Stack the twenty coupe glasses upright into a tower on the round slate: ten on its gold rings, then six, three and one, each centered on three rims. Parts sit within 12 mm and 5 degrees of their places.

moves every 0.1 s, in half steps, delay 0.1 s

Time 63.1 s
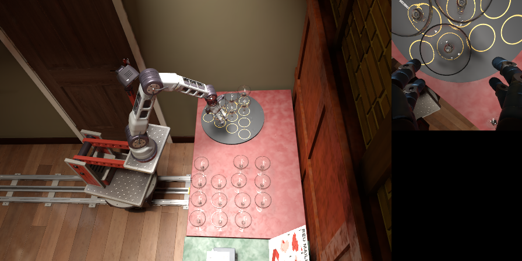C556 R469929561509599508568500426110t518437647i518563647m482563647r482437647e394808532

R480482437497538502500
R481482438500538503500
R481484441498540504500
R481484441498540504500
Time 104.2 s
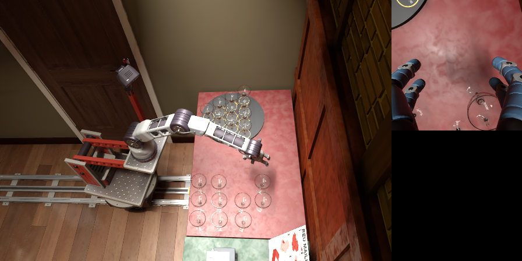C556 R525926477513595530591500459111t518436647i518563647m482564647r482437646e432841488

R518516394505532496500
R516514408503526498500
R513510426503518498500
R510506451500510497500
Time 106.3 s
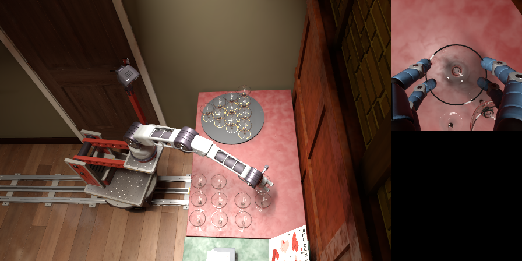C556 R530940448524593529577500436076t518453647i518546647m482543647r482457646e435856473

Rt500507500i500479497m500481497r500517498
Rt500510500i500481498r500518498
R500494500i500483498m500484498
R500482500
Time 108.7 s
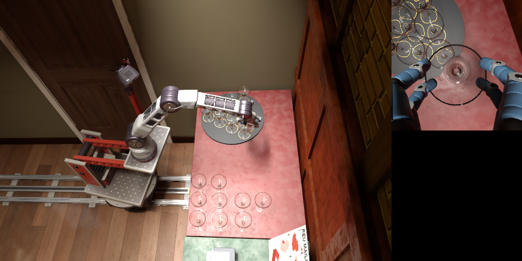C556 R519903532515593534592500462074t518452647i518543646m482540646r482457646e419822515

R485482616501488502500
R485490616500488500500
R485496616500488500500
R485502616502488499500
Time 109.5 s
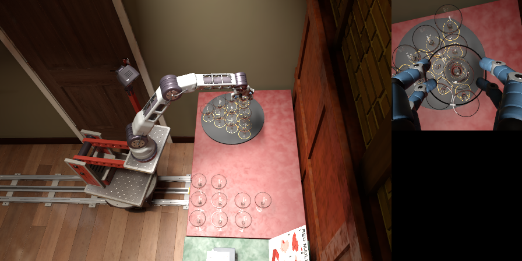C556 R513901579509593536597500477074t518452647i518543646m482540646r482457646e418823534

R487514605501492502500
R487512587
R492514557502498499500
R496516531
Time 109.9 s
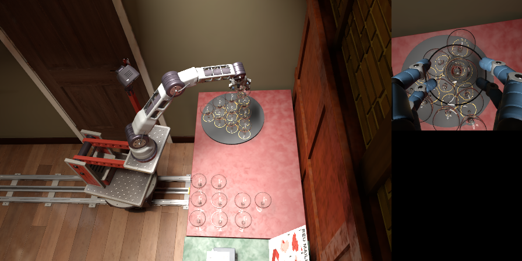C556 R510904600506593537598500482074t518452647i518543646m482540646r482457646e420827544

R499516511
hold
hold
hold
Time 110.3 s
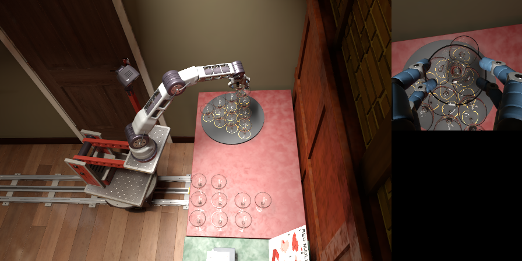C556 R509906604507593537598500483074t518452647i518543646m482540646r482457646e420828546

hold
R502508499
R503518500
R503520500
R501514502
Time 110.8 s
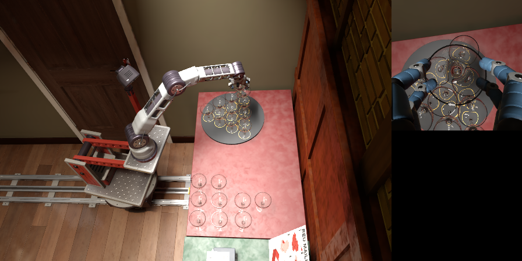C556 R510908604507593537598500483074t518452647i518543646m482540646r482457646e421829546

hold
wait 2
R499502498t500507500i500488499m500488499r500514499
Rt500502500i500496500m500496500r500505500
R500502500t500499500i500501500m500501500r500499500
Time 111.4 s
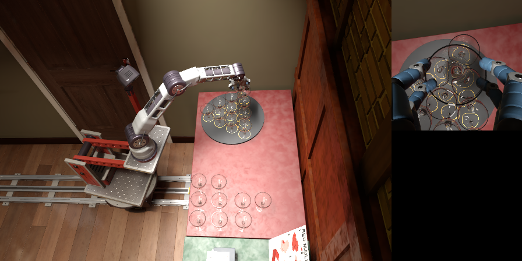C556 R510910604507593537598500483074t518452647i518543646m482541646r482457646e421829546

hold
Rt500499500r500499500
Rt500499500i500501500m500501500r500499500
Rt500497500i500502500m500503500r500497500
Rt500493500i500509500m500509500r500492500
Rt500491500i500512500m500514500r500489500
R500500497t500490500i500513500m500514500r500487500
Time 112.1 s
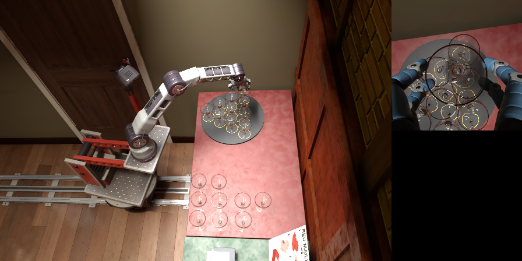C556 R510910604507593537598500483087t518446647i518550647m482547647r482451647e421829546

R499500486t500490500i500511500m500513500r500488500
R498502471500504500500i500508500m500509500r500491500
R496504450500508500500t500497500
R494506431500512500500t500501500
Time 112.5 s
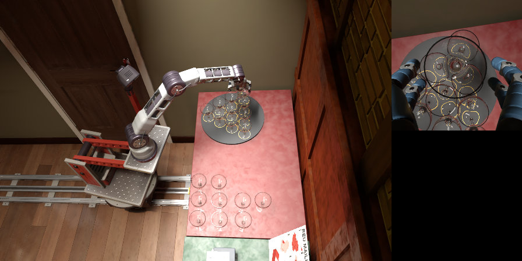C556 R510911601507593537598500481112t518435647i518563647m482562647r482438647e421828545

R492508407500516500500
R490512391500520500500
R491512382498522501500
R489512383498524501500
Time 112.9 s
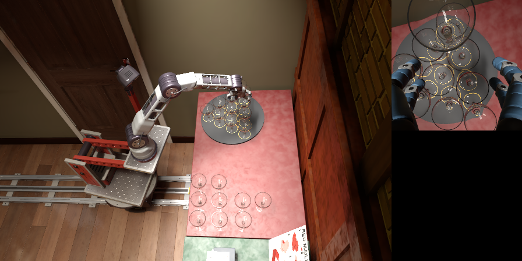C556 R508913581512592536595500469111t518436647i518564647m482563647r482437647e416822537

R492512384498526501500
R492512384500528500500
R496512383500528500500
R499512383497528500500
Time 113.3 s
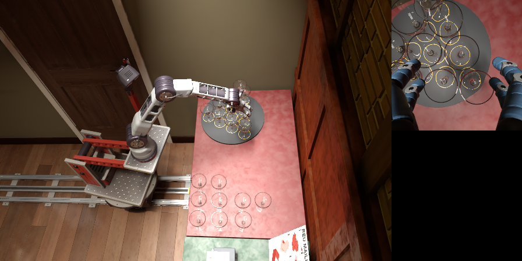C556 R506915558518592534588500453111t518436647i518564647m482563647r482437647e412817527

R506514383497528500500
R510512384498530501500
R515512384500530500500
R517512387500532500500
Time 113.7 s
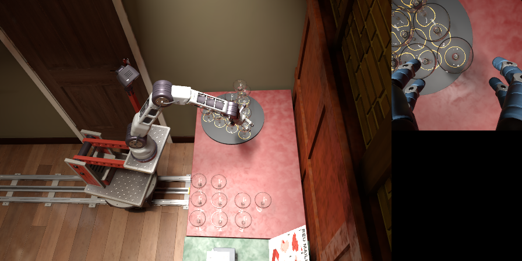C556 R508917537523593530578500438111t518436647i518564647m482563647r482437647e410815518

R519512385499532498500
R520512387498532501500
R520512387498530501500
R520514387498530501500
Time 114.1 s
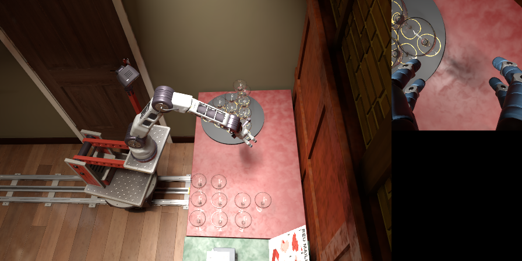C556 R512920511529593523561501421111t518436647i518564647m482563647r482437647e411817509

R520512384499532498500
R522514386499532498500
R520514387499530498500
R520512387498530501500
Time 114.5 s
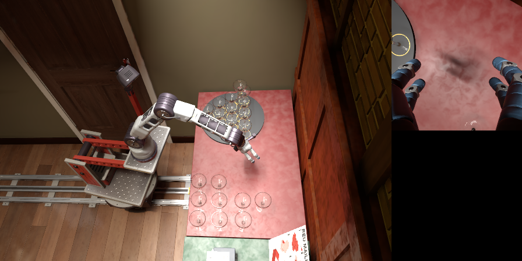C556 R516923488534593516542500409111t518436647i518564647m482563647r482437647e414820501

R520512384498530501500
R522512386499530498500
R520514387499528498500
R520512387499526498500
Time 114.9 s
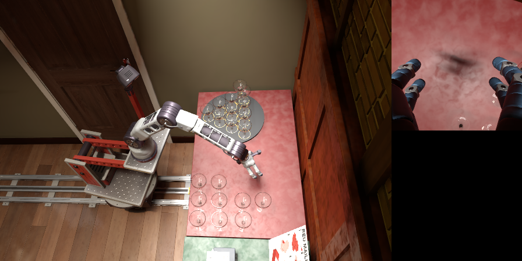C556 R520925464537593509523500403111t518436647i518564647m482563647r482437647e418826491

R522514386500526500500
R522512386500524500500
R520514387498522501500
R519512393497520500500
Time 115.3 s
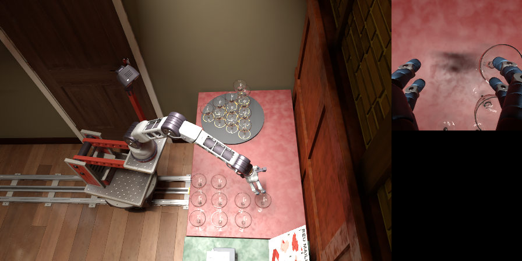C556 R524928441537593503506501400111t518436647i518564647m482563647r482437647e423834481

R516510408499518498500
R514508428499514498500
R509504450499508498500
R506504469500504500500
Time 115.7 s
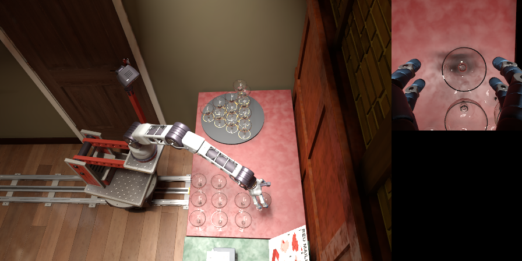C556 R527930424537593498495500400111t518436647i518564647m482563647r482437647e426844472

hold
R502502496
hold
hold
R500502500t500501500
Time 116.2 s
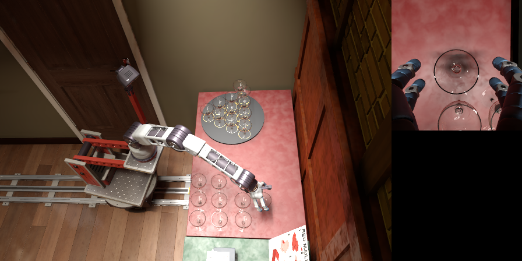C556 R528930421537593498494500400111t518436647i518564647m482563647r482437647e427847470

R500516500t500505500i500497500m500497500r500503500
R498532501t500508500i500493500m500493500r500507500
R498542501t500510500i500490500m500490500r500510500
R498540501t500509500i500489500m500489500r500511500
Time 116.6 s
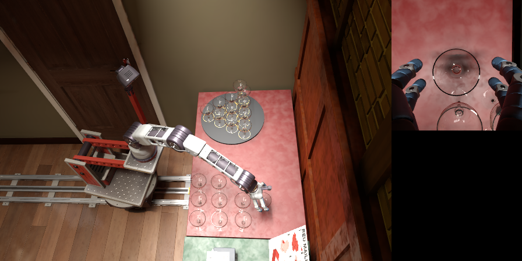C556 R528933421537593498494500400104t518441647i518561647m482561647r482439647e428848470

R500534500i500489500m500489500r500512500
R500524500t500504500i500489500m500488500r500512500
R500512500t500504500i500489500m500489500r500510500
Rt500506500i500495500m500495500r500505500
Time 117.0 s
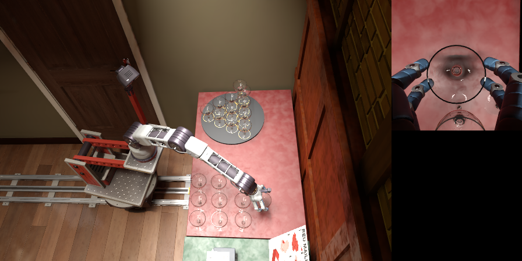C556 R528940421537593498494500400082t518450647i518548647m482548647r482453647e429850469

Rt500507500i500501500m500496500r500501500
Rt500498500i500497500r500503500
Rt500502500i500488499m500490499r500510499
Rt500507500i500480498m500483498r500517498
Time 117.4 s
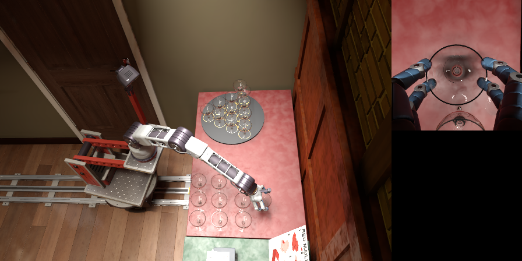C556 R528940421537593498494500400077t518453647i518546647m482543647r482456647e429850469

Rt500511500i500481498m500482498r500519498
R500494500
R500482500
R499462506
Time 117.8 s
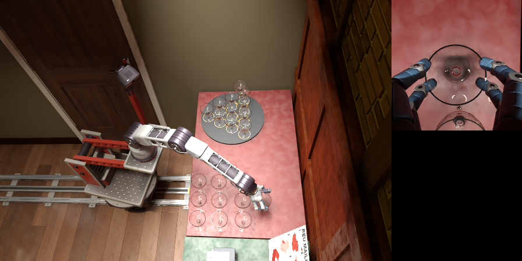C556 R528940421537593498494500400074t519453647i518543647m482540647r482457647e429850469

R498444514499498498500t500510499
R496436539500494500500
R492444573500488500500
R488452601500484500500
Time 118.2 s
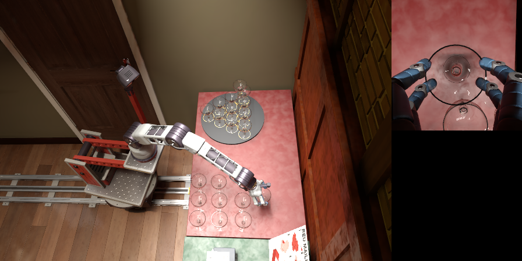C556 R527931424538593498495500400074t519453647i518543647m482540647r482457647e427845472

R486460611500482500500
R486464611501480502500
R486466611501480502500
R486466611500478500500
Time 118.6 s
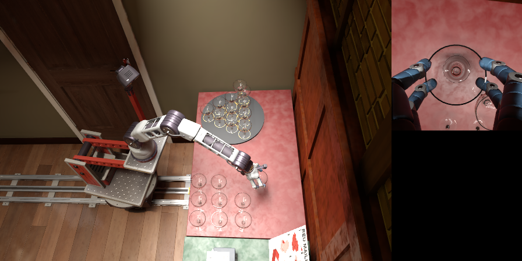C556 R525922448537593503509500400074t519453646i518543647m482540647r482457647e422832483

R484466612500478500500
R486468611501476502500
R486468611501476502500
R486470611501474502500
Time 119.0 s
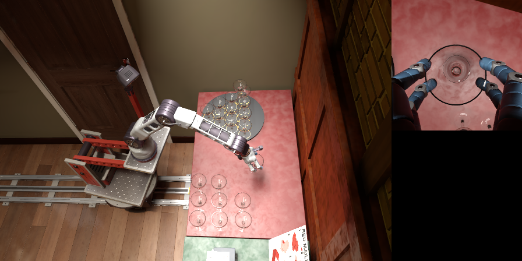C556 R522915471536593509525500403074t519453646i518543647m482540647r482457647e417824493

R484468612500474500500
R486468611500474500500
R486466611500474500500
R486468611501476502500
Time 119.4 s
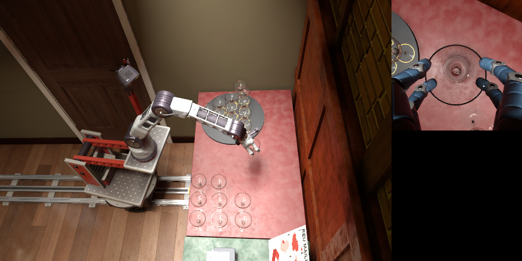C556 R519910491535593514539499408074t519453646i518543647m482540647r482457647e412818503

R487468612503476500500
R487472612503474500500
R486474614500474500500
R486480614500474500500
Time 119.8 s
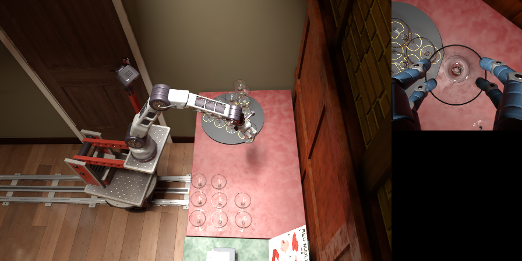C556 R516903517531593521557500418074t519453646i518543647m482540647r482457647e408814511

R487486615500476500500
R487492615503478500500
R485498616501478502500
R484504615501478502500
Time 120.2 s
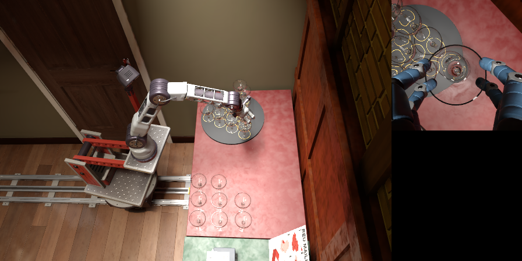C556 R513901540527593526569500428074t519453646i518543647m482540647r482457647e407813519

R485508616500478500500
R487508615502480499500
R486508614502482499500
R487510602503486500500
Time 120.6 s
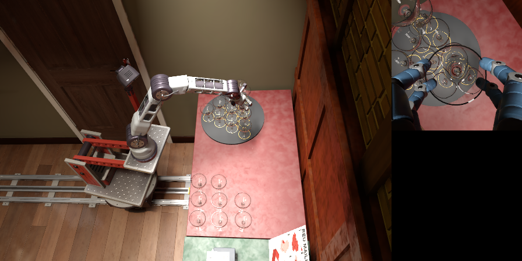C556 R510902564523593529579500439074t519453646i518543647m482540647r482457647e408814527

R489510586500490500500
R493512559500494500500
R495514532
R499514511
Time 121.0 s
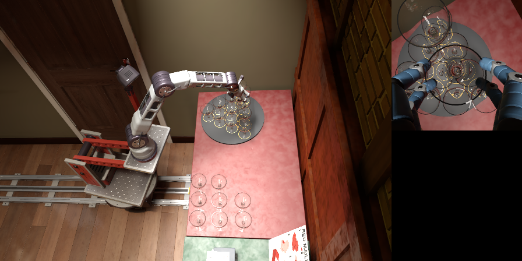C556 R508905579521593531583500444074t519453646i518543647m482540647r482457647e409816534

R500508503
R500502500
hold
hold
R501508502
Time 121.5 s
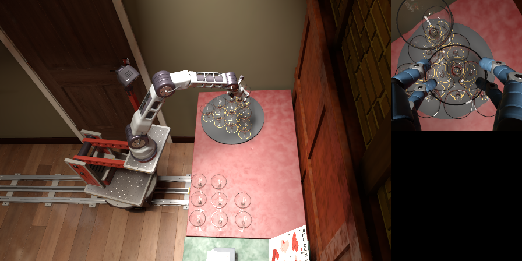C556 R508906580521593531583500444074t519453646i518543647m482540647r482457647e410817535

R501516504
R501520504
R500512503
R500506500
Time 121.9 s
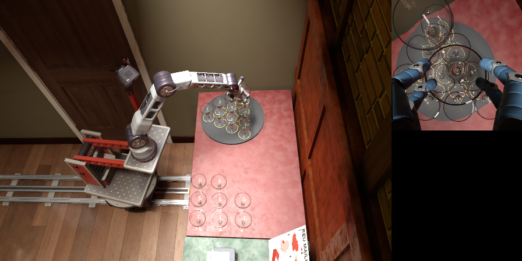C556 R508909581521593531583500444074t519453646i518543647m482540647r482457647e411818536

hold
hold
R500502500t500505500i500491499m500492499r500509499
Rt500499500i500500501m500499500r500500501
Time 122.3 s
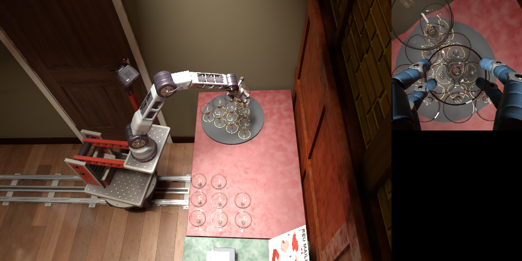C556 R508910581521593531583500444074t519453646i518543647m482540647r482457647e411818536

Ri500501500m500501500r500499500
hold
Rt500499500i500500499m500501500r500499500
Ri500501500m500501500r500499500
Rt500495500i500505500m500505500r500495500
Rt500492500i500511500m500512500r500491500
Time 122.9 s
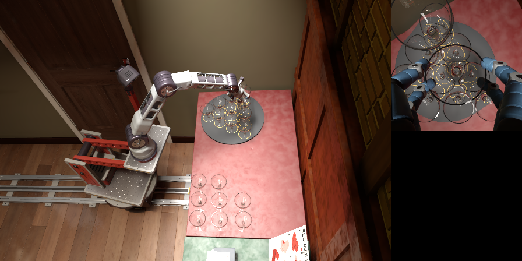C556 R508910581521593531583500444079t519450646i518546647m482543647r482455647e411818536

Rt500490500i500512500m500514500r500489500
R499500498t500490500i500512500m500514500r500488500
R494502489500502500500t500491500i500510500m500512500r500489500
R487504480500506500500t500495500
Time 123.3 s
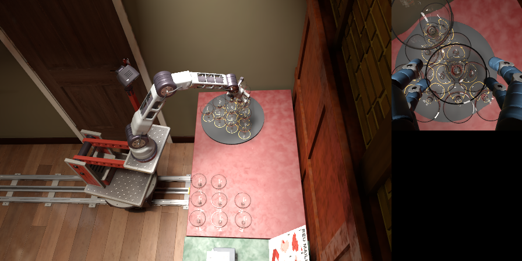C556 R508910580521593531583500444104t519439647i518559647m482558647r482442647e411818536

R476506460498512501500t500499500
R465510443498518501500
R455512424497526502500
R447514414495532504500
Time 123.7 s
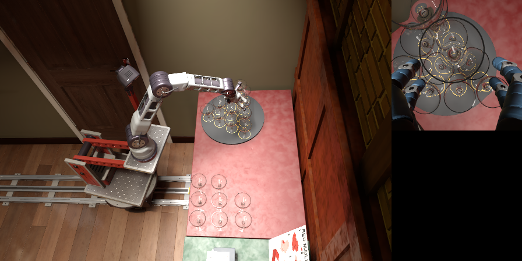C556 R504912573523593529578500438111t519436647i518563647m482563647r482437647e407814533

R445514408495536504500
R448516409495538504500
R455514411497540505500
R462514413497540505500
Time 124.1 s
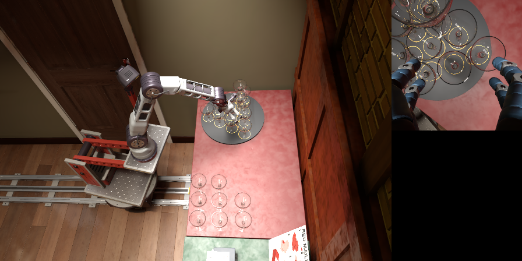C556 R492915553527594520559500419111t519436647i518564647m482563647r482437647e397808527

R466514415497538505500
R470514414497538505500
R476514415497538505500
R478514415497538505500
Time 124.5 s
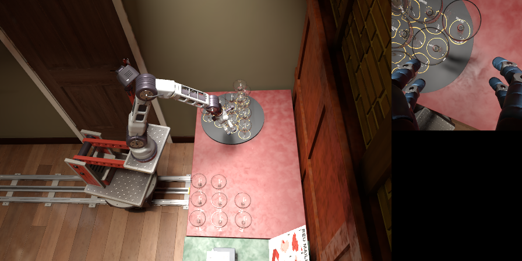C556 R486918538528595512538501407111t519436647i518564647m482563647r482437647e391805522

R481514415498538507500
R482512417498538507500
R485512417498538507500
R484512416498538504500
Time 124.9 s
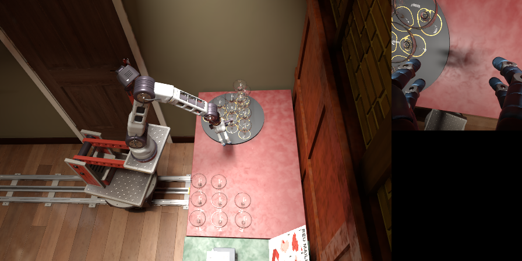C556 R482920520526597504512501401111t519436647i518564647m482563647r482437647e390805518

R484514413499540506500
R483514414499540506500
R486514414499538506500
R484514413499538506500
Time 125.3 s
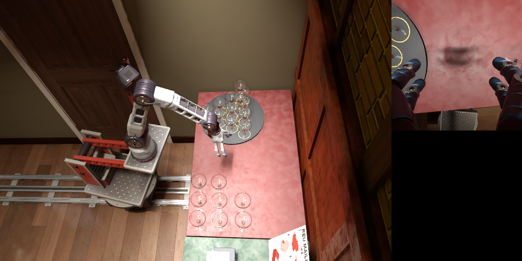C556 R478923501522598496481501402111t519436647i518564647m482563647r482437647e390805513

R483514408499538506500
R482514407501538504500
R483514401501538504500
R483516398502538506500
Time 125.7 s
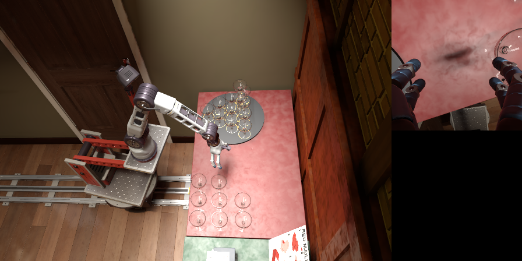C556 R475926484518598493459500409111t519436647i518564647m482563647r482437647e392806507

R481518395502538506500
R482516397501536504500
R485514410500528503500
R487510429501520502500
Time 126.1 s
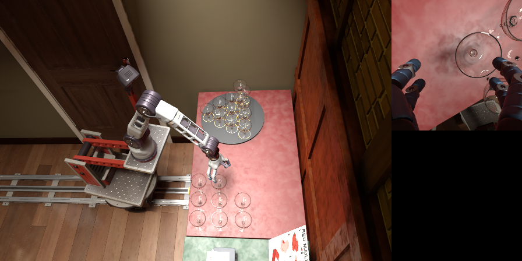C556 R471929464512599491437500423111t519436647i518564647m482563647r482437647e396809498

R490508452501514502500
R495504468
R499502486498504501500
hold
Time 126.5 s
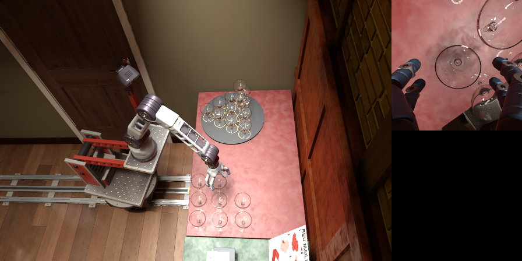C556 R469931452510599491429500430111t519436647i518564647m482563647r482437647e397811493

hold
hold
R498514501t500506500i500497500m500498500r500502500
R498528501t500509500i500494500m500494500r500506500
R498536501t500512500i500491500m500491500r500509500
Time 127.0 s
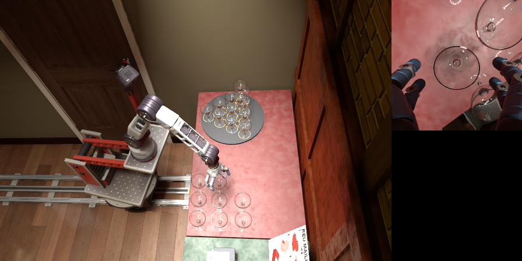C556 R469932452510599490428500431110t519437647i518563647m482563647r482437647e398811493

R498534501t500509500i500489500m500489500r500511500
R498528501i500489500m500489500r500511500
R500520500t500503500i500489500m500489500r500511500
R500508500t500504500i500489500m500489500r500511500
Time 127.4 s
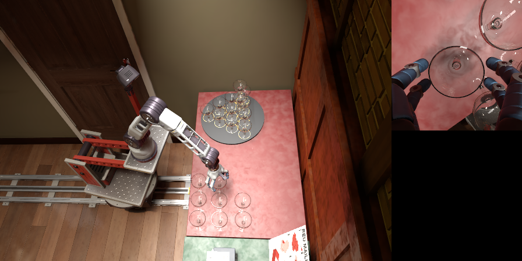C556 R469939452509599490428500431086t519450647i518552647m482552647r482448647e401814491

Rt500505500i500495500m500496500r500504500
Rt500507500i500501500m500496500r500499500
R500500500t500498500i500497500r500503500
Rt500502500i500488499m500489499r500511499
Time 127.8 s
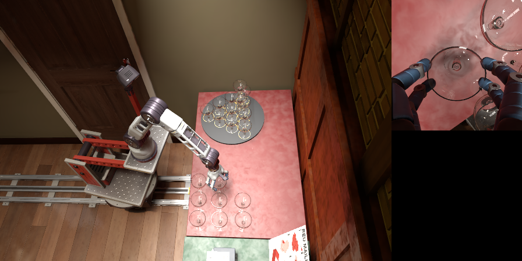C556 R469940452509599490428500431076t519453647i518546647m482545647r482455647e401814491

Rt500507500i500480498m500482498r500518498
Rt500510500m500482498r500518498
R500494500m500484498r500519498
R500482500
R501462504
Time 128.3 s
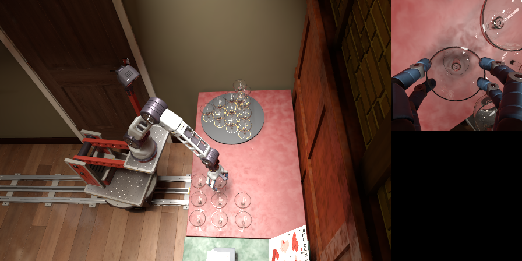C556 R469939452509599490428500431074t519453647i518542647m482542647r482456647e401814491

R503444513500498500500
R506436536500494500500
R510440571500490500500
R513448600500488500500
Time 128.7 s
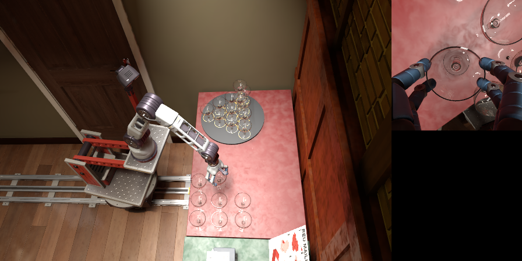C556 R469928457510599490430500429074t519453647i518542647m482542647r482456647e396810495

R513454610500486500500
R513456610500486500500
R515460608500484500500
R516460610502484499500
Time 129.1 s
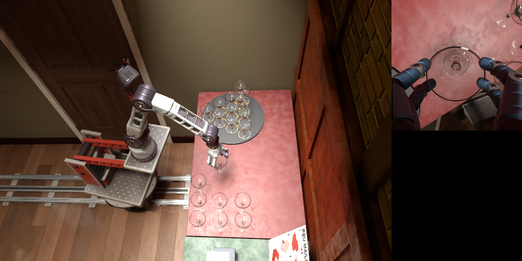C556 R472919479511599490437499422074t519453647i518542647m482542647r482456647e390806505

R514462611503482500500
R514460611503482500500
R516462610501482502500
R514460611500482500500
